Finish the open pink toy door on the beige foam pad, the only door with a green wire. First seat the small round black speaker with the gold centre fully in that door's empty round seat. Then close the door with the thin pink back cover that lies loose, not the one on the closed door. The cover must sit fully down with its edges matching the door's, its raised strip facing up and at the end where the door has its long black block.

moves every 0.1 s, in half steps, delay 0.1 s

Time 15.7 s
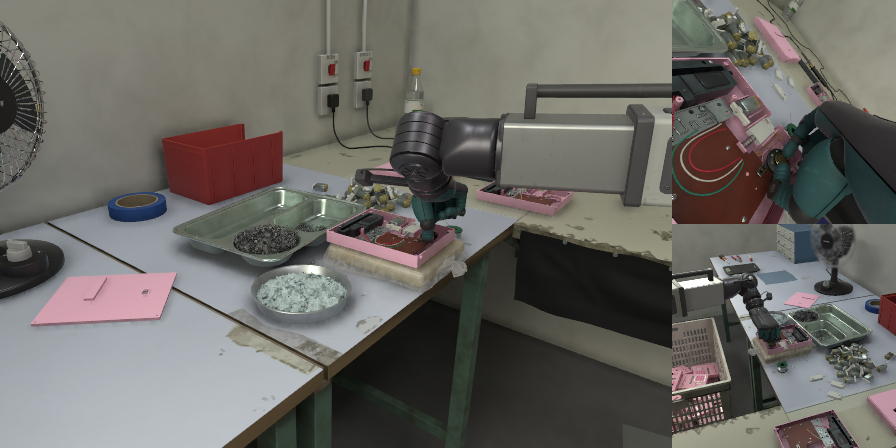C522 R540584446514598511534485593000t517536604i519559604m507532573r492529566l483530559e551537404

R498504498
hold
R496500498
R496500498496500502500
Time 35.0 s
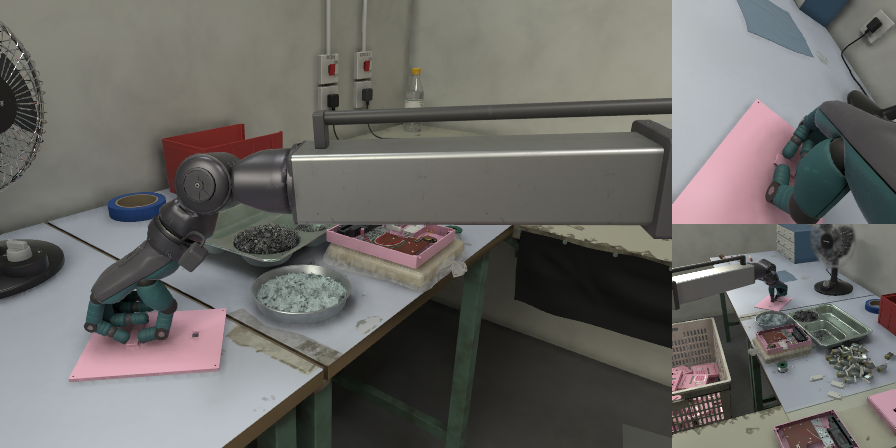C522 R439593384500600500401500489000t518535604i520558603m506535583r491531575l482532567e491542387

Rt500504498m500498496r500499496l501499496
Ri501495498m500498496r500499496l501499496
Rt500505497i501494497m501499496r500499496l501500496
R500500500i501493497m501499496r500499496l501500497
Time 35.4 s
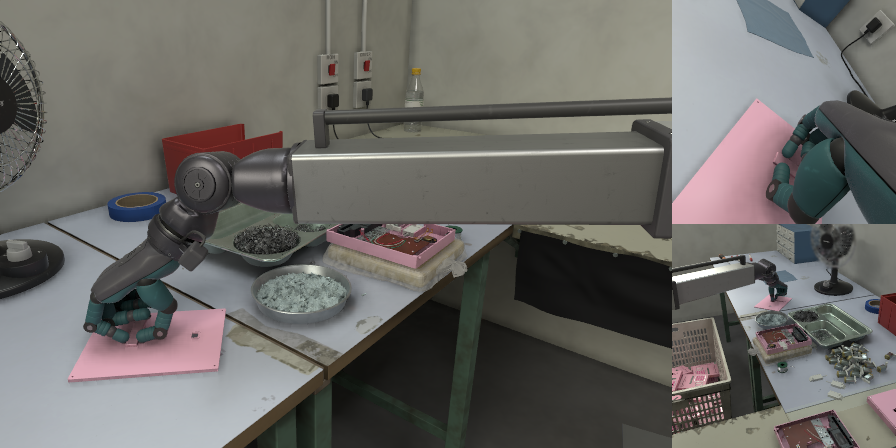C522 R439593384500600500401500489000t518536604i520558603m507533579r492529571l483531562e491542387

Rm500499496r500499496l501500497
R498498500i500494497m500499496r500499496l501500497
Rm500499496r500499496
R500498500
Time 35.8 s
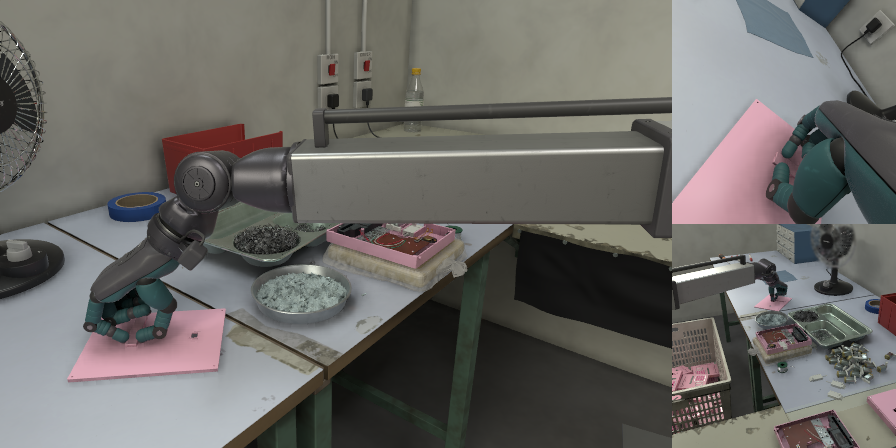C522 R439593384500600500401500489000t518536605i519558604m507532574r492528567l483531558e491542387

R500496500m500500497r500500497l500500499
R500494500
R500494500
R500492500i501493496m500501498r500501498
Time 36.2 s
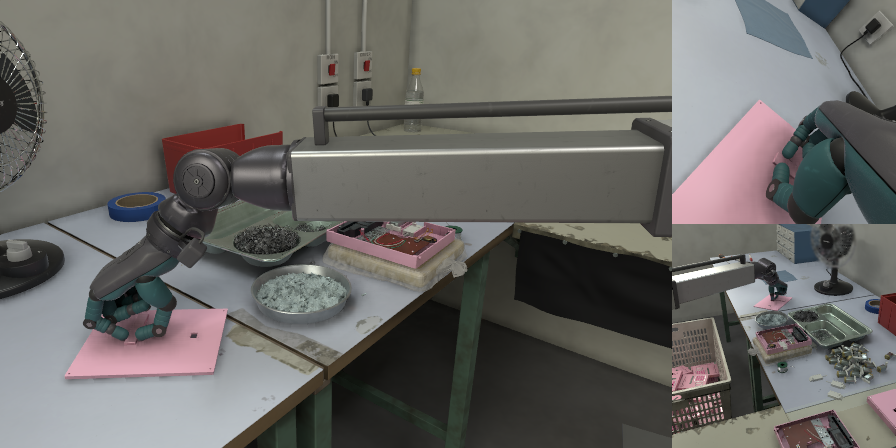C522 R439592384500600500401500489000t518536605i519558604m507532571r492528565l483531557e491541387

R500486500
R500478500
R500472500
R500468500
